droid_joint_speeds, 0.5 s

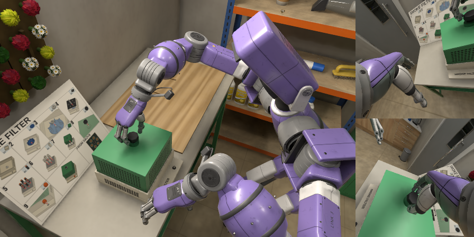R joints 136 28 -89 86 90 -65 21, 597 -11 212, 1 -1 -100, 77 64 0, 44, tips 15 17 125, 23 76 125, 6 76 125, -10 40 66. L joints 123 68 -67 120 74 -87 50, 503 253 202, 0 0 -100, -100 0 0, 96, tips 15 12 123, 21 -106 124, 4 -106 125, -13 -107 122. Torso joints 364. Base. Camera 536 566 882, -11 -69 -72, -99 11 4

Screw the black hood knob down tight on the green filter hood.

[-0.25, -0.44, 0.46, -1.13, 0.76, -0.81, -2.40, 0.54, 0.000, 0.000, 0.000, 0.000, 0.000, 0.000, 0.000, 0.000, 0.000, 0.000, 0.000, 0.000, 0.00, 0.00, 0.00, 0.00, 0.00, 0.00, 0.00, 0.00, 0.000, 0.000, 0.000, 0.000, 0.000, 0.000, 0.000, 0.000, 0.000, 0.000, 0.000, 0.000, 0.000, 0.000, 0.000, 0.000]
